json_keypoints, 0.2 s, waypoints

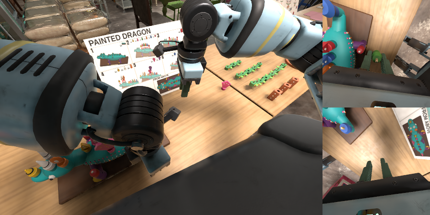R 452 -220 167, -1 0 -100, 94 -33 -1, 26. L 303 -41 108, 0 0 -100, -99 -16 0, 26. Base. Camera 199 -29 473, 56 -24 -80, -39 -92 0
{"right": {"points": [453.0, -220.0, 286.6, 430.2, -212.2, 166.8, 473.1, -227.4, 166.3]}, "left": {"points": [302.9, -40.6, 228.0, 280.4, -44.7, 108.0, 325.5, -37.3, 108.0]}, "base": [0.0, 0.0, 0.000]}

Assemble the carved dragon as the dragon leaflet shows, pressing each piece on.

{"right": {"points": [466.6, -279.9, 279.5, 444.6, -271.4, 159.7, 486.5, -289.3, 159.4]}, "left": {"points": [347.4, -74.7, 260.2, 337.4, -76.5, 140.2, 357.2, -73.8, 140.2]}, "base": [0.0, 0.1, 0.000]}
